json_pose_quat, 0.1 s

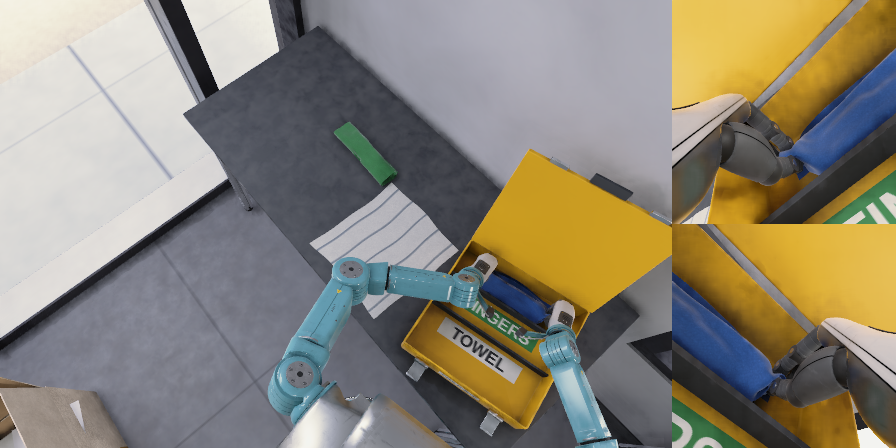R 669 -117 41, 17 2 -99, 98 11 17, 0, tips 16 39 124, 22 52 126, 4 44 123. L 647 98 41, 17 1 -99, -98 -6 -17, 0, tips 17 -36 125, 22 -52 126, 2 -47 124. Base. Camera 118 105 1339, 26 29 -92, 67 -74 -4
{"right": {"position": [0.669, -0.117, 0.041], "rotation": [0.054, 0.663, 0.744, 0.064], "gripper": 0.000, "thumb": [0.016, 0.039, 0.124], "index": [0.022, 0.052, 0.126], "middle": [0.004, 0.044, 0.123]}, "left": {"position": [0.647, 0.098, 0.041], "rotation": [0.062, -0.727, 0.681, -0.058], "gripper": 0.000, "thumb": [0.017, -0.036, 0.125], "index": [0.022, -0.052, 0.126], "middle": [0.002, -0.047, 0.124]}, "base": [0.000, 0.000, 0.000]}

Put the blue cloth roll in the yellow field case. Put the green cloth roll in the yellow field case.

{"right": {"thumb": [0.018, 0.068, 0.110], "index": [0.019, 0.030, 0.115], "middle": [0.005, 0.038, 0.119]}, "left": {"position": [0.647, 0.098, 0.042], "thumb": [0.019, -0.068, 0.110], "index": [0.019, -0.029, 0.115], "middle": [0.005, -0.039, 0.120]}}
